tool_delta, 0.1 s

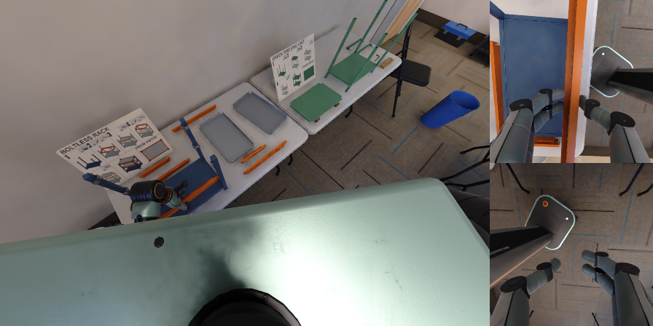R 229 720 49, -6 100 -4, 71 7 70, 31, tips 0 -25 145, 12 23 146, -12 23 146. L -263 716 146, 12 99 9, 65 -1 -76, 15, tips 0 16 144, 12 -16 146, -12 -17 146. Base. Camera 929, 0 91 42, 100 0 0

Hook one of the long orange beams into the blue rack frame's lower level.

R500500500500500500501t500500500i500501500m500501500 L500500503500500500485t500479491i500519491m500518492 B500500500
